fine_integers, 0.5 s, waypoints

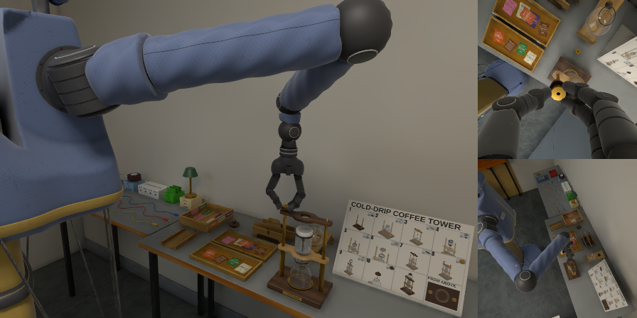R 659 -358 312, 1 0 -100, 65 -76 0, 16, tips 0 -21 176, 15 18 178, -15 17 177. Base. Camera -183 -968 735, 68 69 -25, 71 -70 2
65941,-35844,31165,29444,10952,86,1641,0,-2134,17574,1517,1794,17784,-1517,1722,17739,0,0,0

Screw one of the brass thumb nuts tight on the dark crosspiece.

66149,-35769,31219,31231,-3273,142,162,0,-829,17078,1517,740,17402,-1517,746,17410,0,2,2
